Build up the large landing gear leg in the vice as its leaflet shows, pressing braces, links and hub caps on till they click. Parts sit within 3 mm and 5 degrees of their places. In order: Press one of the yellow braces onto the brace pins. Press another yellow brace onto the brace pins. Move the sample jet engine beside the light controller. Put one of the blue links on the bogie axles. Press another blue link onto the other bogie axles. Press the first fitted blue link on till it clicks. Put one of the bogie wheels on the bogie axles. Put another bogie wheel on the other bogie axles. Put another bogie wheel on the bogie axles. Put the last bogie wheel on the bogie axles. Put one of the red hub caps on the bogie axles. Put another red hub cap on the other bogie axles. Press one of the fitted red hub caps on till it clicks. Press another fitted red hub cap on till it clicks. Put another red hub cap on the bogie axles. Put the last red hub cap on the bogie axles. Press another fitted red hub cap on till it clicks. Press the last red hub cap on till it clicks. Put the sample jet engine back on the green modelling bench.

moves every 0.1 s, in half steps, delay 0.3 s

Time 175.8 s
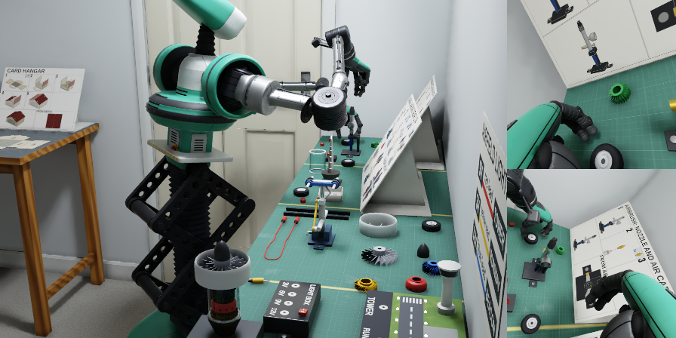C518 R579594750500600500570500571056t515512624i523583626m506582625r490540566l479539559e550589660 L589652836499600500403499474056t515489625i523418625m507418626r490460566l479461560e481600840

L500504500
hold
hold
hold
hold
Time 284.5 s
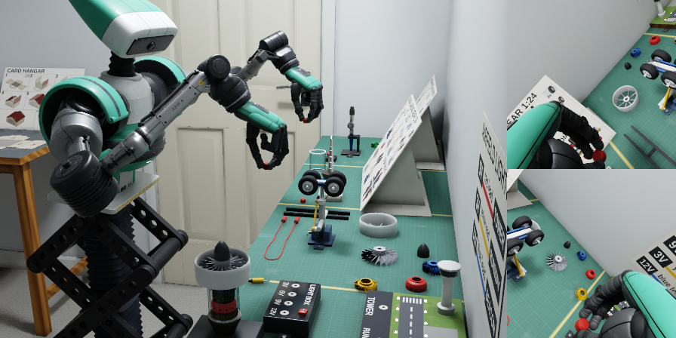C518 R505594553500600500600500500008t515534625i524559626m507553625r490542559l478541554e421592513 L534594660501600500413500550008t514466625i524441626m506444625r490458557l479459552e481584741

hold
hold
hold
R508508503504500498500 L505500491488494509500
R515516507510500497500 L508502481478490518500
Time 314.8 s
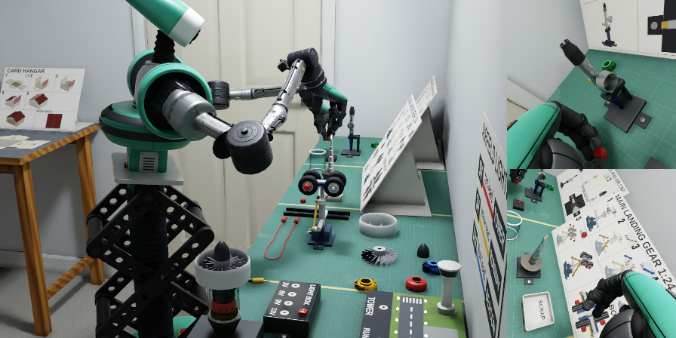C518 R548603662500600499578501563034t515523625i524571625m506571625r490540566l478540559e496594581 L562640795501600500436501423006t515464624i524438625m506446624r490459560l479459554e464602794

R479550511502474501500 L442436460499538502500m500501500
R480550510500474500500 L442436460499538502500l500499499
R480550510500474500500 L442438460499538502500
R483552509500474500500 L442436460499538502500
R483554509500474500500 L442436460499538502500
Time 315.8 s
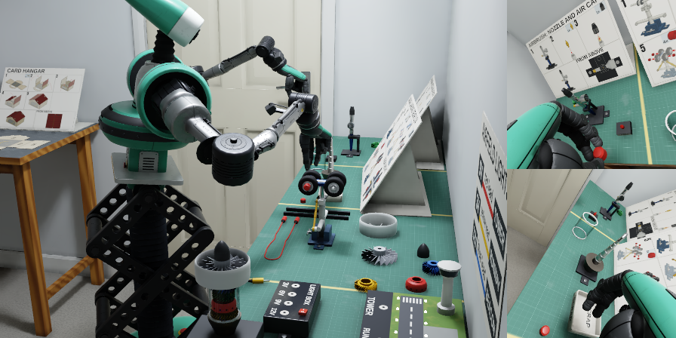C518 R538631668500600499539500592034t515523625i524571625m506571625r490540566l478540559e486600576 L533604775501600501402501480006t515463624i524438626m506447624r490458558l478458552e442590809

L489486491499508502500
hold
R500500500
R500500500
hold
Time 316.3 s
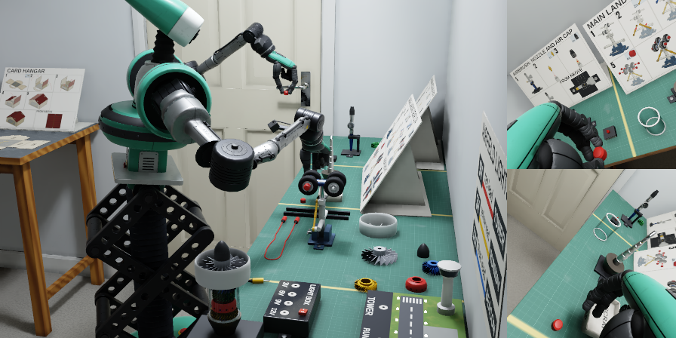C518 R537641668500600500525500597034t515523625i524571625m506571625r490540566l478540559e485603576 L524594769500600500400500500006t515463624i524438626m506447624r490458558l478458552e439587811

hold
L500500497t502494499
hold
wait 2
R488528506 Lt502495498
R478554508 Lt502497499m500499501l501501501
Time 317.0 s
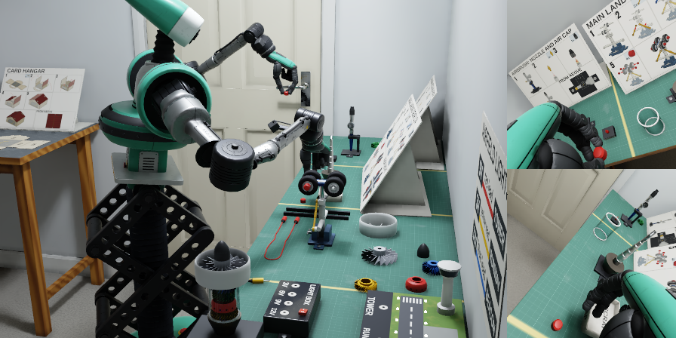C518 R537641668500600500525500597034t515523625i524571625m506571625r490540566l478540559e485603576 L525594768500600500400500500006t515463624i524438626m506447624r490458558l478458552e439587811

R482558506 Lr500500501
R492544504 Lt501496499i499504499m500501500
R497534500 Lt501497499m500501499r500500501l500500501
R498526499 Lr500501501
R498514499
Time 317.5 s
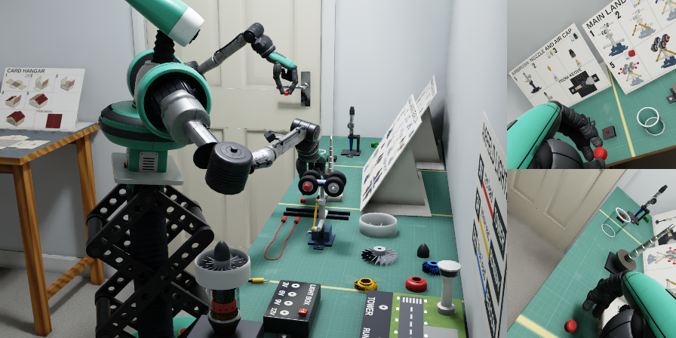C518 R534649669499600500525500597034t515523625i524571625m506571625r490540566l478540559e484605576 L525594768500600500400500500007t516464624i524438626m506446625r490458558l479459553e439587811

R500504500 Lt500496499r500500501
hold
hold
hold
R500502500 Lt501495499
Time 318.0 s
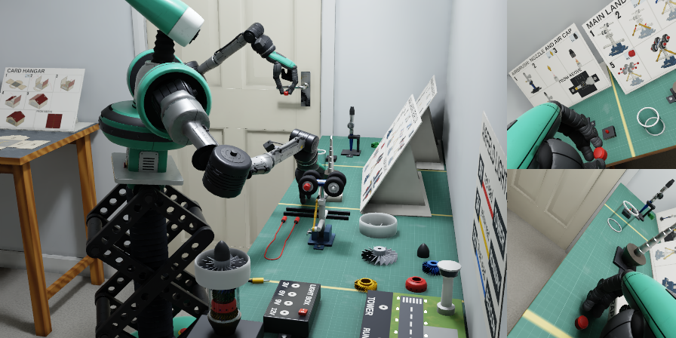C518 R534655670500600500525500597034t515523625i524571625m506571625r490540566l478540559e483607576 L525594768500600500400500500007t516464624i523438626m506447624r490459560l478459554e439587811

R500506503
R500508503
R499508502
R500510500
R500500500
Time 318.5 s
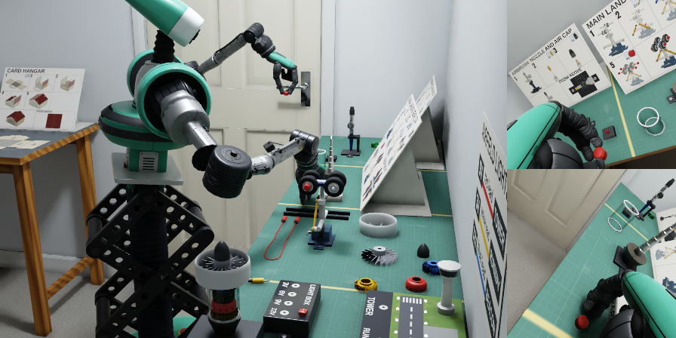C518 R534656670500600500525500597034t515523625i524571625m506571625r490540566l478540559e483607577 L525594768500600500400500500006t515464624i523438626m506447624r490458560l478459554e439587811

hold
hold
hold
hold
hold
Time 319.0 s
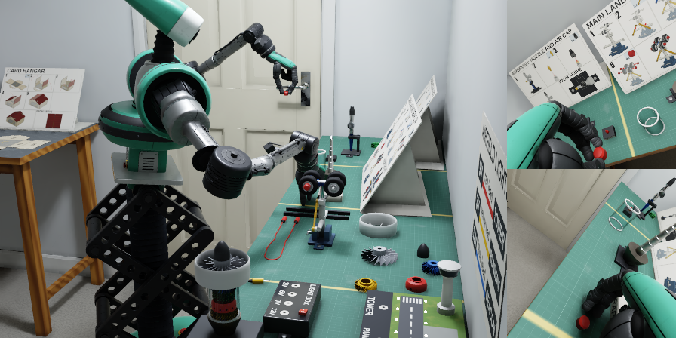C518 R534657670499600500525500597034t515523625i524571625m506571625r490540566l478540559e483608577 L525594768500600500400500500006t515464624i523438626m506447624r490458560l478459554e439587811

R500498500
Rt500503499i500498500m500498500
Rt500506500i500495500m500496500
Rt500505500m500496500
Rt500504500i500495500m500496500
Rt500504500i500495500m500496500
Rt500504500i500495500m501496500
Rt500504500i499495500m501496500
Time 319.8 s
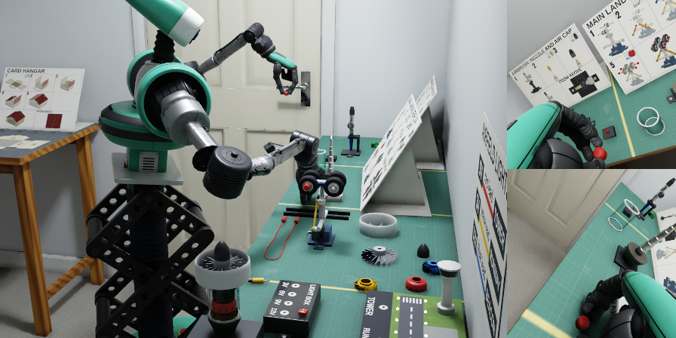C518 R534656670500600500525500597024t515528624i524566625m506567625r490540566l478540559e483608577 L525594768500600500400500500006t515464624i523438626m506447624r490458560l478459554e439587811

Rt500504500i499495500m500496500
Rt500504500i500495500m500495500
Rt500499500i500500499m500495500
Ri500500499m500495500
Rm500495500
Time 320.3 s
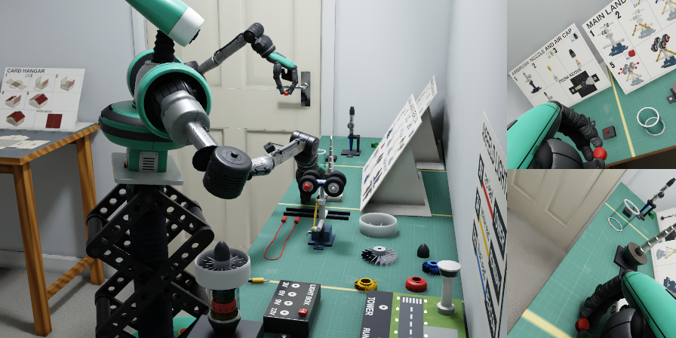C518 R534656670500600500525500597013t515533625i524560626m506561625r490540566l478540559e483608577 L525594768500600500400500500006t515464624i523438626m506447624r490458560l478459554e439587811

Ri500501500m500495500
Rt500502500m499500500
Rt501507499i499498500m500499499r500500499l501500499
Rr500500497l501500498
Rt500505499l500500497
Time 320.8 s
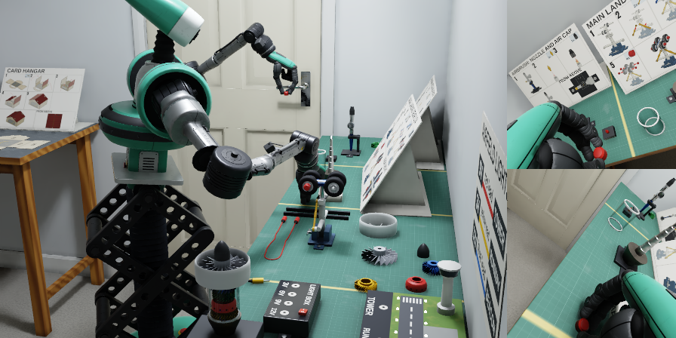C518 R534656670500600500525500597011t515531625i524560625m507553625r490540566l478540559e483608577 L525594768500600500400500500006t515464624i523438626m506447624r490458560l478459554e439587811

Ri500496499m500498500r500500497
Rt500505499i500495499r500500497l500500498
Rr500501498l500501498
Rr500501498
R498492499t501506498
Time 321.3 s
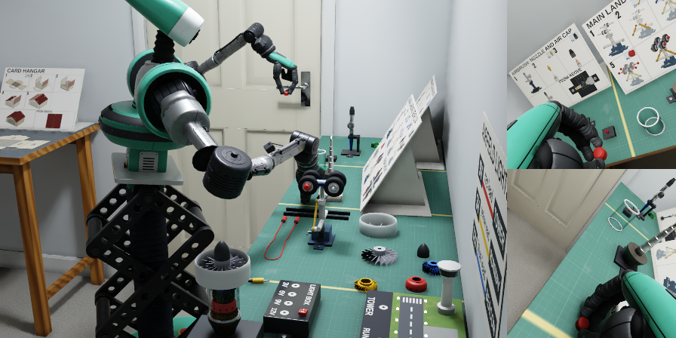C518 R534656670500600500525500597007t515534624i524560626m507553625r490540563l478540556e483608577 L525594768500600500400500500006t515464624i523438626m506447624r490458560l478459554e439587811

R498454499r500501498
R503412500500502500500m500498499l501500499
R510394497500512500500i499495498
R515398494500522500500t502506499i499494498
R522410492500530500500t502507498m499498499r499501499l500500499
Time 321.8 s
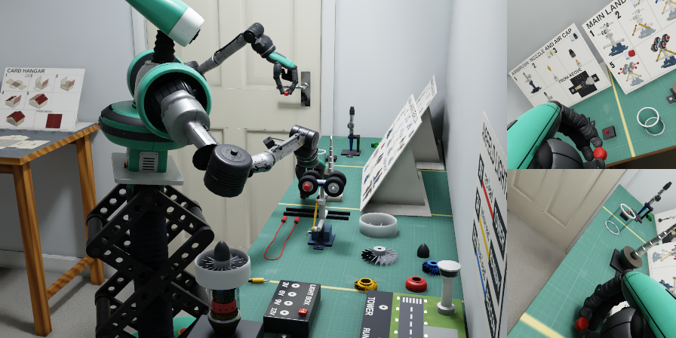C518 R534650670500600500525500597006t514535624i524560626m507552625r490541560l478541554e483606576 L525594768500600500400500500006t515464624i523438626m506447624r490458560l478459554e439587811

R527420488500534500500
R528426487500536500500r500501499
R530428488500536500500
R529428489500538500500
R529426489498538499500
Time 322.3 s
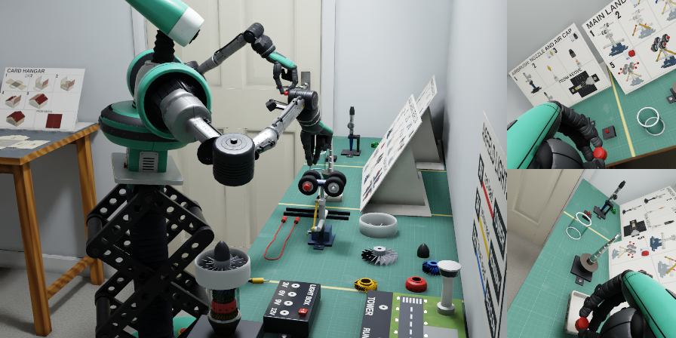C518 R539625667500600500548500588005t515535624i525560626m506551624r490542558l478541553e487600576 L525594768500600500400500500006t515464624i523438626m506447624r490458560l478459554e439587811

R529426489498536499500
R528428487500536500500
R528430487500538500500 Lt500496499i500504499
R526434490498534499500
R517458495498520499500i498493498m500501500r500500499l500501499
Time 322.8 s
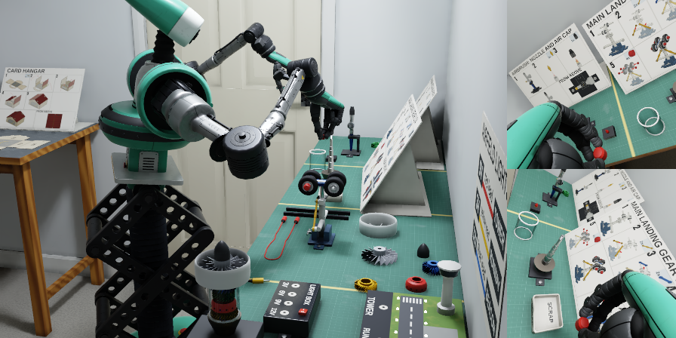C518 R547605664501600500575499566005t515535624i525560626m506551624r490543558l479541553e494597580 L525594768500600500400500500006t515464624i523438626m506447624r490458560l478459554e439587811

R506484499500508500500
hold
R498500499
B500499499
B498495493
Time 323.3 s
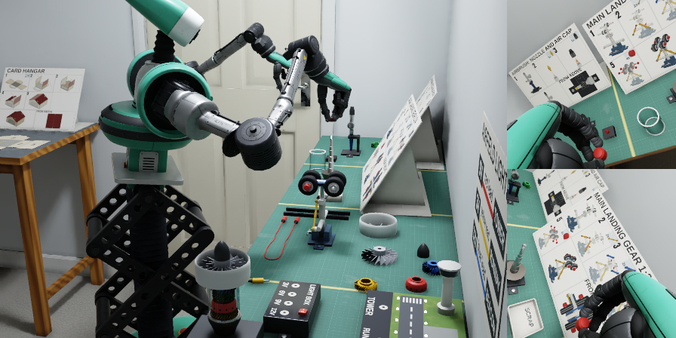C518 R552594663501600501587499549006t515535624i524560626m506551624r490542557l478542552e501594586 L525594768500600500400500500006t515464624i524438626m506447624r490458560l478459554e439587811

B495488481
B491479468
B487471456
B483464446
B480459438
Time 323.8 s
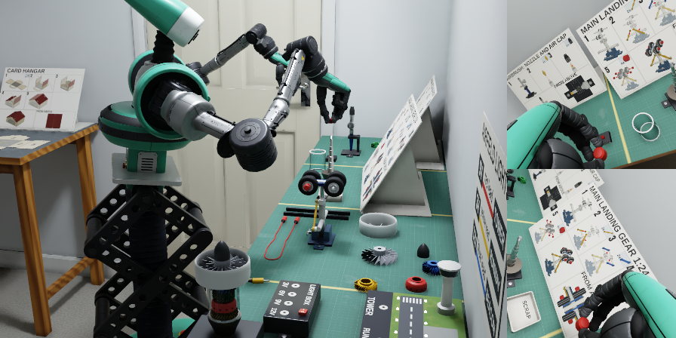C518 R550594655501600500589500546006t515535624i524560626m506551624r490542557l478542552e498594581 L527595762500600499400500504006t514464624i524438626m506447624r490458560l478459554e442587808

B479456433
B478456430
B478456431
B480458435
Rt503506499 Lt502496499 B483462442
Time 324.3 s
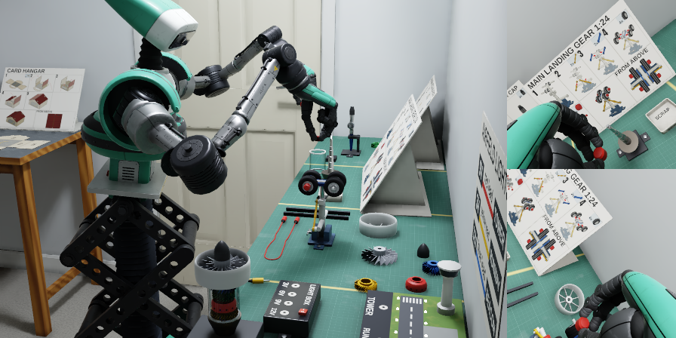C518 R535594604501600500597499525006t515535624i524560626m506551624r490542557l478542552e470594547 L536594713500600500403500526006t514464624i524438626m506447624r490458560l478459554e462587780

B485468451
Rm500499500 B489475462
B493484475
Li499503499 B497493489
hold
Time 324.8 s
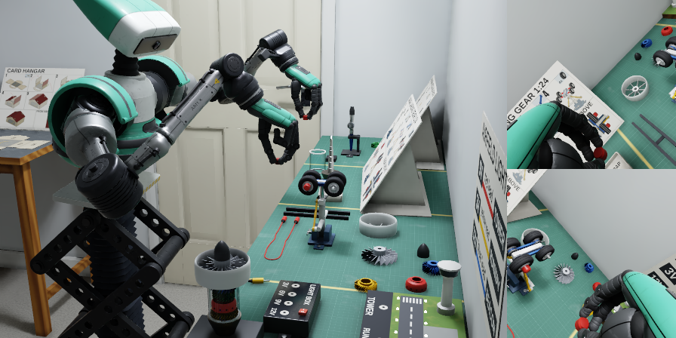C518 R510594559501600501600499504006t515535625i524560626m506551624r490542557l478542552e432594517 L534594666500600501411500546006t515464624i524438626m506447624r490458560l478459554e477587746

hold
Ll500501501
hold
hold
Li500504499
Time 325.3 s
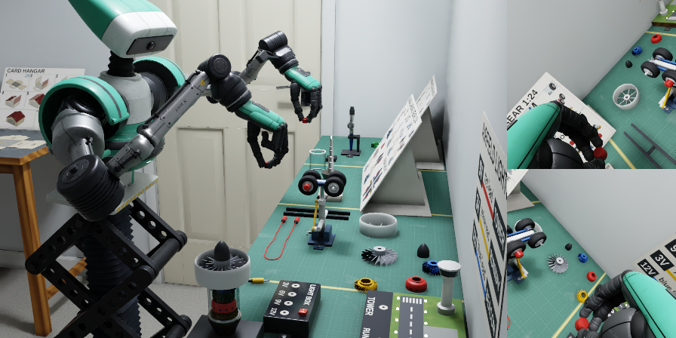C518 R506594555501600500600499501006t515535625i524560626m506551624r490542557l478542552e424594512 L534595660500600500412500548006t515464624i524438626m506447624r490458560l478459554e479587739

Ll501499499
hold
Li499503499
R500500500 L500498497499500502500
R506506502504500498500 L509500489493494509500l500501501
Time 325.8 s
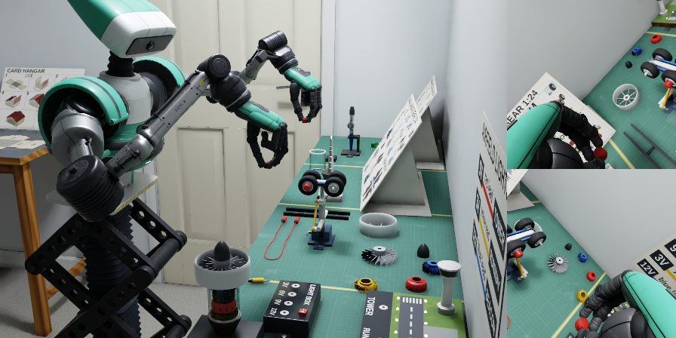C518 R506594554501600500600499501006t515535625i524560626m506551624r490542557l478542552e424594512 L533594660500600500412500548006t515464624i524438626m506447624r490458560l479460554e479587739

R512514507507500498500 L520502480484486518500
R517518508510500497500 L527504473480482522500
R517518508510500497500 L528504471479482524500
R515518507510500497500 L525502471478484521500
R515518507510500497500 L524502473478484521500
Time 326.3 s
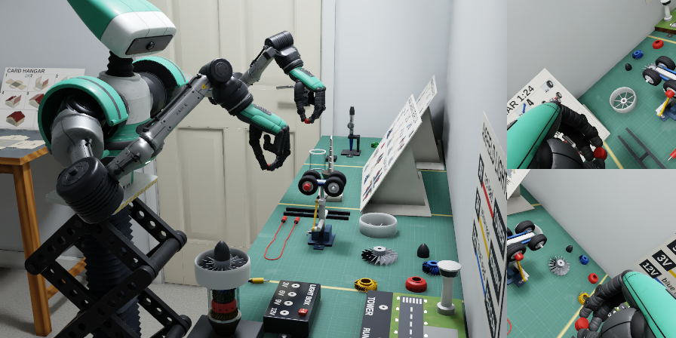C518 R507596555502600503600498501006t515535625i524560626m506551624r490542557l478542552e424595512 L536595657491599492410495543006t515464624i524438626m506447624r490458560l479460555e481588736

R517518508510500497500 L524502473479482524500
R517516508511500496500 L525504474479482524500
R517518508511500496500 L527504473478482521500
R515518507510502497500 L525504471478482521500
R515518507510502497500 L524504473479482524500
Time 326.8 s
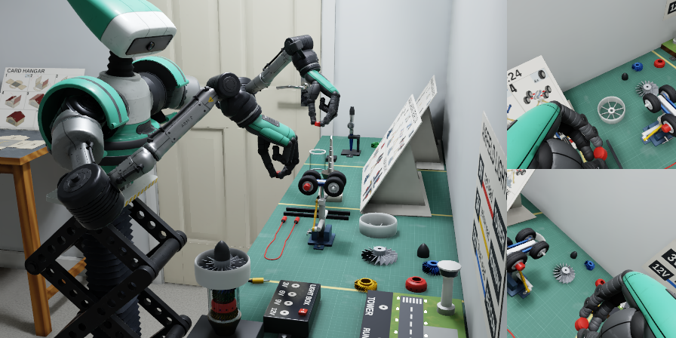C518 R512601558504599512600496501006t515535625i524560626m506551624r490542557l478542552e424598513 L542595648473591470406482530006t515464624i524438626m506447624r490458560l479460555e487591729

R517518508510500497500 L524506473479482524500
R517518508510500497500 L523508475478482521500
R517518508510500497500 L523510475478482521500
R517518508510500497500 L521512476479482524500
R515518510510500497500 L519516476479484524500
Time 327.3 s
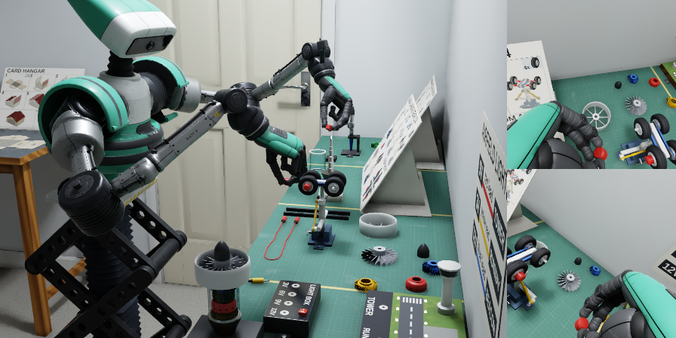C518 R517606560506597522600494500006t515535625i524560626m506551624r490542557l478542552e423602514 L548596640462576448408467519006t515464624i524438626m506447624r490458560l479460555e490594722

R514518508508500496500 L516524480478484521500
R515518507509500495500 L515530484478482521500
R517516508511500496500t501506498 L513540487479482524500
R517518508510500497500 L509548489479482524500
R517520508510502497500 L505560494479482524500e479536511
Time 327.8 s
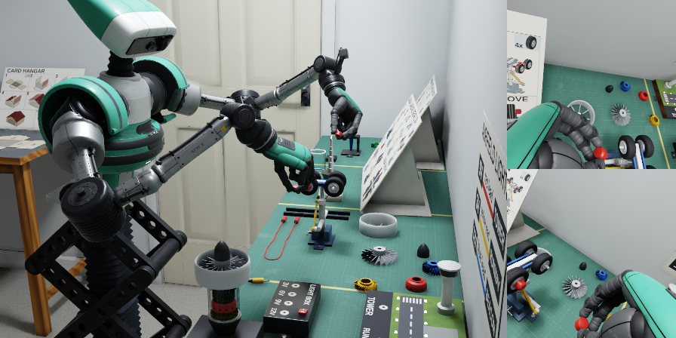C518 R521611563509595530600491499006t515535625i524560626m506551624r490542557l478542552e423606516 L553601633458555428414451513006t515464624i524438626m506447624r490458560l479460555e491599718

R515518510510502497500 L501570496480482522500e473538515
R515518510510500497500 L497568495480482522500
R515518507510500497500 L493558487477482523500
R515518507510500497500 L491544475477482523500
R517518508510500497500 L487528465479484524500
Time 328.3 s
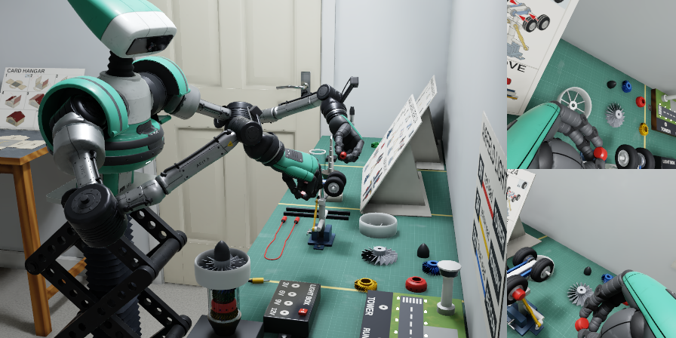C518 R526616565511591539599489498006t515534624i524559626m506551624r490542557l478542552e424610518 L555615630462530413425435511006t515464624i524438626m506447624r490458560l479460555e486608719

R517518508510500497500 L485516458480484522500
R515518507508500496500 L486508456481484521500
R509512505505500497500 L491502470487490513500
hold
hold
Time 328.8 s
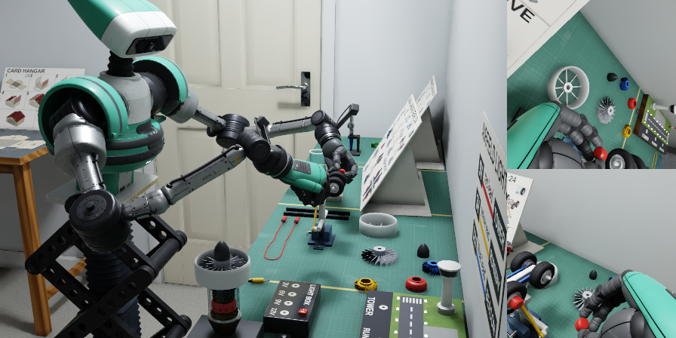C518 R530621568513587547599487497006t515534624i524559626m506551624r490542557l478542552e424613520 L553623621473505404438423514006t515464624i524438626m506447624r490458560l479460555e481618718

hold
L492502494499494502500
L484504485496490502500
L483504479494492501500
L486502479497494500500
hold
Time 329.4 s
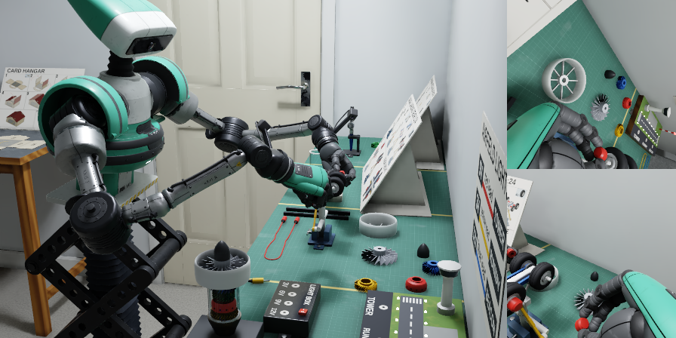C518 R531622568514586548599486497006t515534624i524559626m506551624r490542557l478542552e424615521 L552623618477500403440421514006t515464624i524438626m506447624r490458560l479460555e479621717

hold
L500500500
hold
hold
L498500496
L498500493
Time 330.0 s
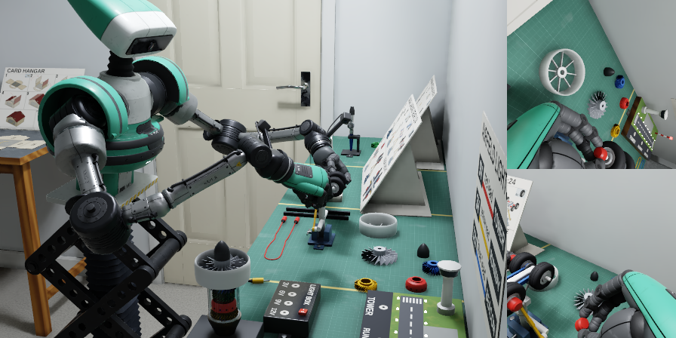C518 R531622568514586548599486497006t515534624i524559626m506551624r490542557l478542552e424615521 L549624614482497402440421513006t515464624i524438626m506447624r490458560l479460555e477622718

L497500490
L497498490
L496498492
L496498492
L497500490
L498500493
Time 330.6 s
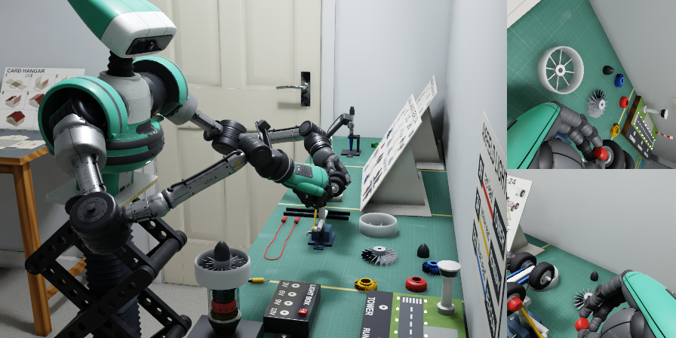C518 R531622568514586548599486497006t515534624i524559626m506551624r490542557l478542552e424615521 L549624612482497402440421513006t515464624i524438626m506447624r490458560l479460555e478623717

L497500495
L500500500
hold
hold
hold
